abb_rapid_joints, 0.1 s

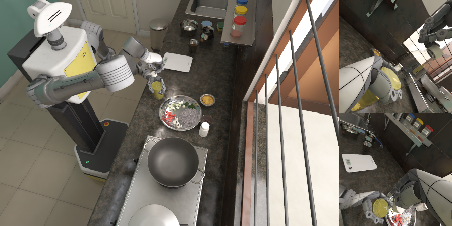R joints 117 24 -96 125 60 -62 107, 449 186 249, 0 -1 -100, 85 53 0, 0, tips 21 59 125, 22 64 134, 7 53 129, -11 45 115. L joints -17 32 -21 136 35 -21 75, 460 145 116, 26 -96 -11, -96 -26 -1, 38, tips 15 -28 132, 26 -96 138, 7 -68 135, -11 -81 131. Torso joints 743. Camera 731 -633 1094, -13 54 -83, 97 24 1
T_ROB_R: MoveAbsJ [117.1,24.1,-96.1,125.2,60.4,-61.8,107.3], vmax, fine, tool0;
T_ROB_R: g_MoveTo 0.0;
T_ROB_R: Set_thumb [20.7,58.7,124.9];
T_ROB_R: Set_index [22.2,64.2,134.4];
T_ROB_R: Set_middle [6.5,52.7,129.0];
T_ROB_R: Set_ring [-11.3,44.8,115.1];
T_ROB_L: MoveAbsJ [-16.9,32.2,-21.0,136.5,34.8,-20.9,75.2], vmax, fine, tool0;
T_ROB_L: g_MoveTo 38.2;
T_ROB_L: Set_thumb [15.0,-27.7,131.7];
T_ROB_L: Set_index [25.6,-96.4,138.3];
T_ROB_L: Set_middle [7.3,-67.8,135.2];
T_ROB_L: Set_ring [-11.5,-80.5,130.7];
Set_torso [742.8];

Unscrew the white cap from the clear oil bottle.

T_ROB_R: MoveAbsJ [117.2,23.8,-96.0,124.7,60.8,-61.7,107.1], vmax, fine, tool0;
T_ROB_R: Set_thumb [27.4,85.3,102.8];
T_ROB_R: Set_index [21.9,42.8,125.5];
T_ROB_R: Set_middle [4.5,39.2,117.2];
T_ROB_R: Set_ring [-12.8,58.8,125.1];
T_ROB_L: MoveAbsJ [-16.9,32.9,-20.9,136.0,36.0,-20.2,75.5], vmax, fine, tool0;
T_ROB_L: g_MoveTo 23.1;
T_ROB_L: Set_thumb [16.5,-52.4,125.0];
T_ROB_L: Set_index [23.4,-87.3,138.8];
T_ROB_L: Set_middle [6.2,-58.8,132.2];
T_ROB_L: Set_ring [-11.5,-82.1,131.3];
